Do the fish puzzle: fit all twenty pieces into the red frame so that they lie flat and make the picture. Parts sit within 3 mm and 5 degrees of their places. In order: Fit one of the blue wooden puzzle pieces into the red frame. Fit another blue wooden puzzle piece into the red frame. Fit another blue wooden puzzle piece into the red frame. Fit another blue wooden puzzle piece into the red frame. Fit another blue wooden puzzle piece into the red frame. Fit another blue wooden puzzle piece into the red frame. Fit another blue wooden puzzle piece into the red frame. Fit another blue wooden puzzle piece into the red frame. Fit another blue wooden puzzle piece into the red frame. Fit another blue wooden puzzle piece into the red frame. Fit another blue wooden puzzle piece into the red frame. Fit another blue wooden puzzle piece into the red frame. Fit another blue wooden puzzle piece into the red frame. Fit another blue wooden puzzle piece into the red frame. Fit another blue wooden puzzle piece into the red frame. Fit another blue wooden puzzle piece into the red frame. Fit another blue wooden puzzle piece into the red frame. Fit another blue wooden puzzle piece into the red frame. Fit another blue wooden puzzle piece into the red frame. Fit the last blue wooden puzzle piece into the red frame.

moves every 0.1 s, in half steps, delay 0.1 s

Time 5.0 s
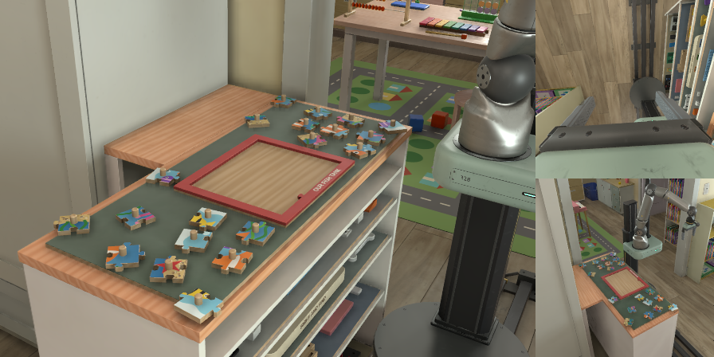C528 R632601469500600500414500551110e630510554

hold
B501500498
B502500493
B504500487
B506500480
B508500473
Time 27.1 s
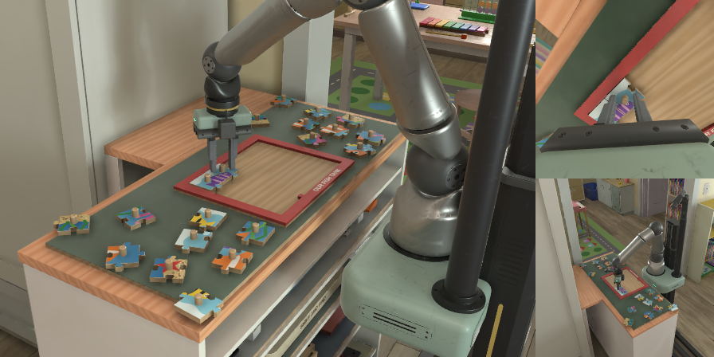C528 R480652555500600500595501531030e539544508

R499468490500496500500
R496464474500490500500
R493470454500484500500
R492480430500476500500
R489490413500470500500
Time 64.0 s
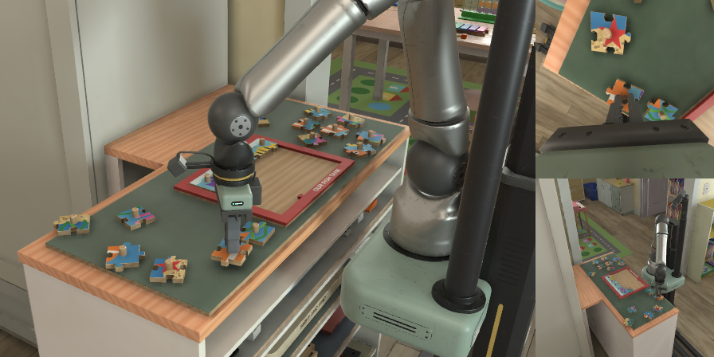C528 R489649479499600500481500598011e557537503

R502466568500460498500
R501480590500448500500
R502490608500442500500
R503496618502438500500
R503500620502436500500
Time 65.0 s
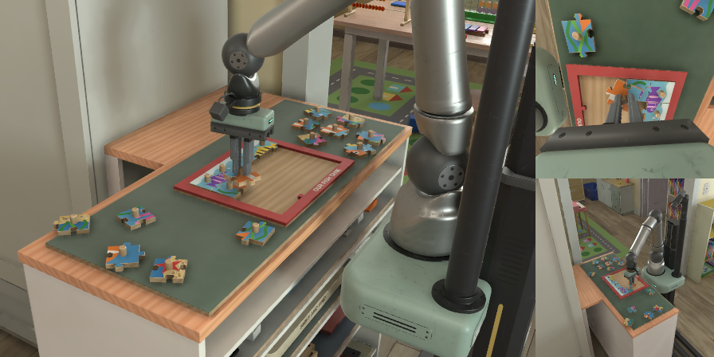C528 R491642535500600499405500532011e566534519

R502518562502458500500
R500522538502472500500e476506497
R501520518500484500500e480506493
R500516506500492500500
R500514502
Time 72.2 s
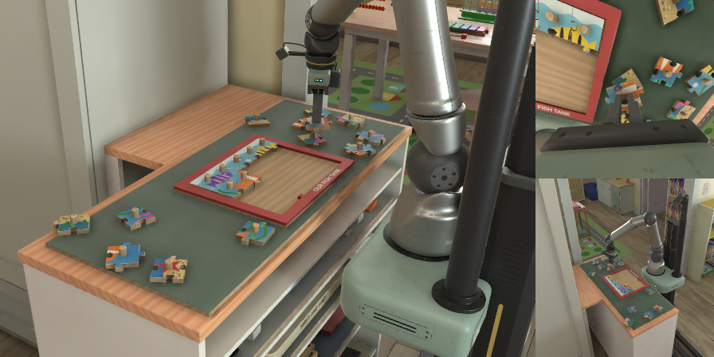C528 R531642599500600501520499598011e559536528

R455500445498584502500e502498470
R455500445500584502500e502498472
R457500444500584500500e498500470
R455500445500584500500e488504465
R455500445500586500500e477506455
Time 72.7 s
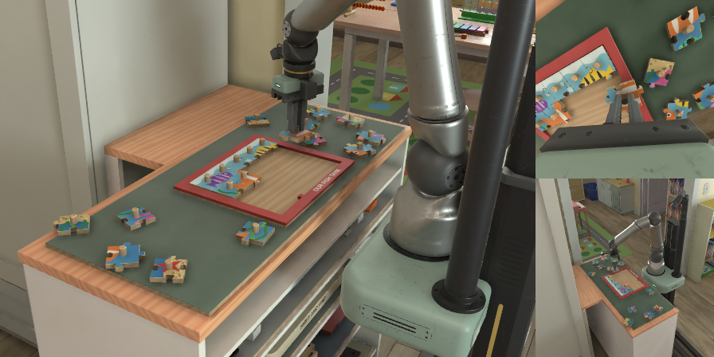C528 R517642582500600501588499547011e559536517

R457500444500586500500e467512446
R457500444500584502500e460518436
R457500444500582502500e456524427
R457500446500582500500e451532425
R459504452498576500500e454536431
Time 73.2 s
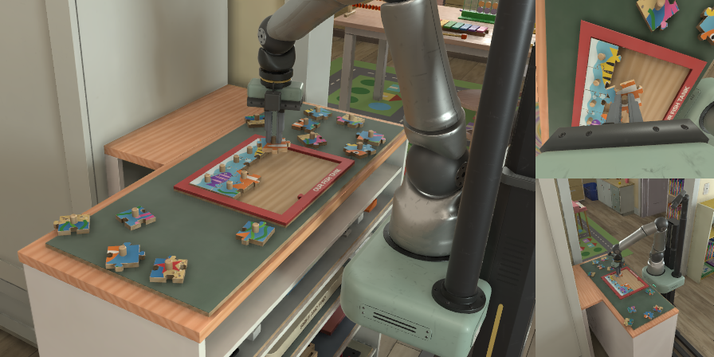C528 R505642567501600501595500468011e547542498

R466510460500568502500
R476518471500552502500
R487522483500536500500
R494522492500520500500
R498518496500508500500
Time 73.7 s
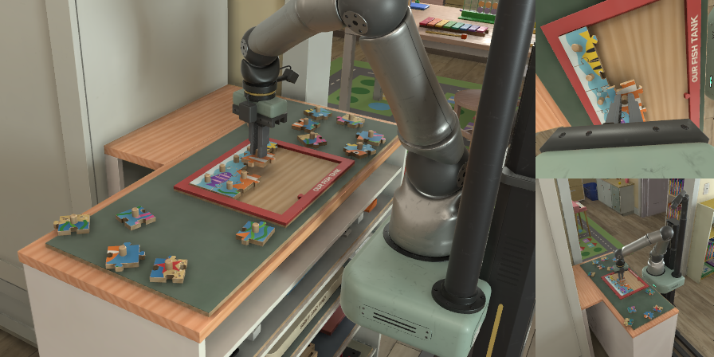C528 R499647559500600501572500431011e538549488

R500512500
R500508500
hold
hold
R500500500
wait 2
R500502500
R500506500
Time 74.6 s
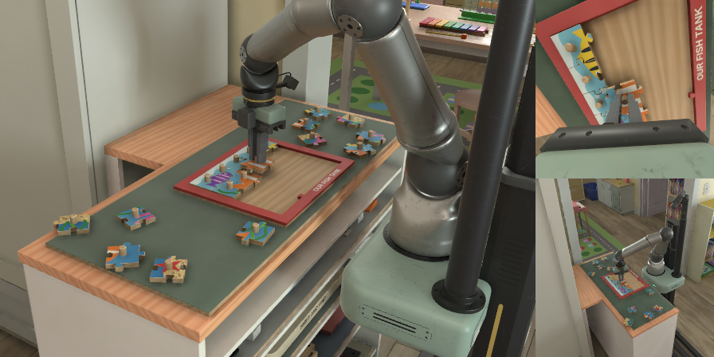C528 R499649560500600501572500430011e537550488

R500512500500502502500
R500514500
R500512500500500500500
R500510500
hold
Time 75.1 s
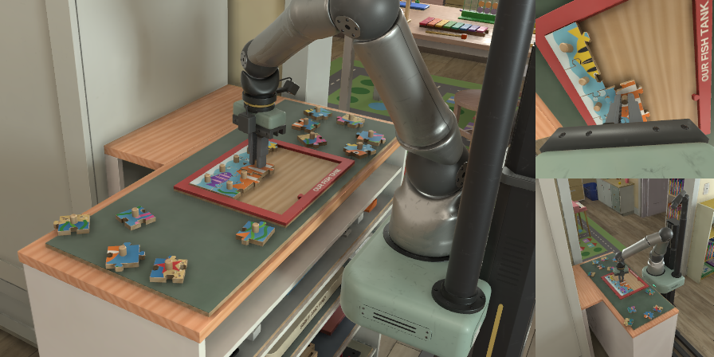C528 R499652559500600501571501430011e536550489

hold
hold
R500500500500500500519
hold
hold
hold
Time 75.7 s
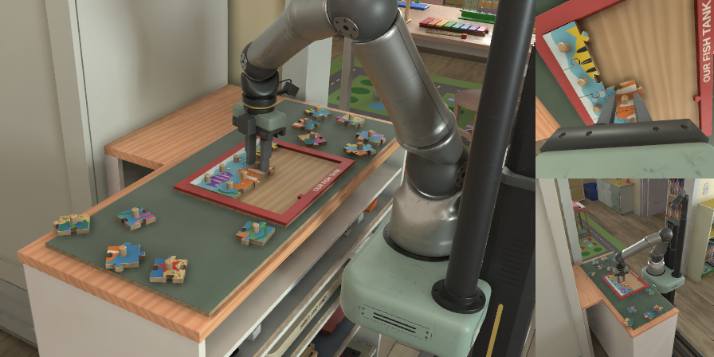C528 R499652559500600501571500430030e536550489

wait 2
R502484502500498500500
R508468506500496500500
R525464513498492500500
R543470521500486500500
R564480534500476500500
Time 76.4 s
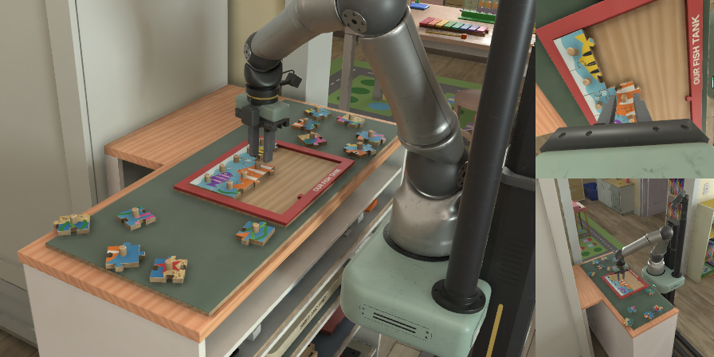C528 R501647561500600500574500432030e540548490

R581490543500470500500
R591496549500470498500
R595498550500468498500
R597500552500468500500
R599500552500470500500
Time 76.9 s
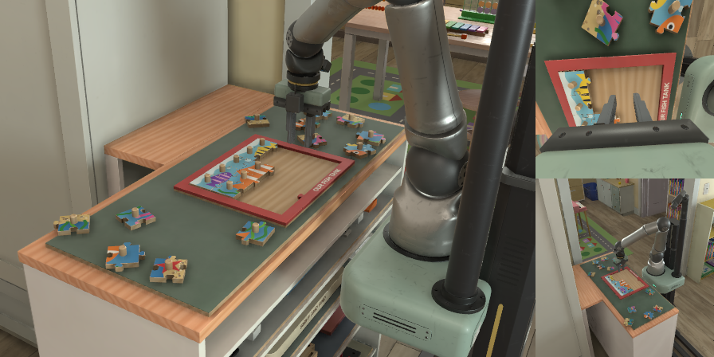C528 R524644573500600500589500455030e554539501

R597500550502470498500
R595502550502470498500
R585506545500474498500
R570512538500480498500
R546516525502488498500
